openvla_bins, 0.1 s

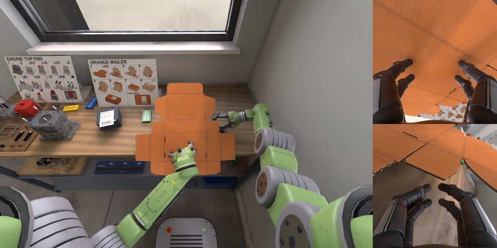R 168 0 861, -85 23 46, -34 -92 -17, 13, tips 18 -15 146, 18 14 147, -18 15 147, -18 -14 146. L -23 142 763, -8 -8 99, -89 46 -4, 91, tips 18 54 147, 18 -52 146, -18 -53 147, -18 53 147. Base. Head 0 52. Camera 1568, 0 -62 -79

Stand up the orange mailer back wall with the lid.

115 128 128 129 125 124 28 128 128 128 128 128 128 128 128 128 128 128 128 128 128 128 128 128 128 182 128 128 128 128 128 128 128 128 128 128 128 128 128 128 128 128 128
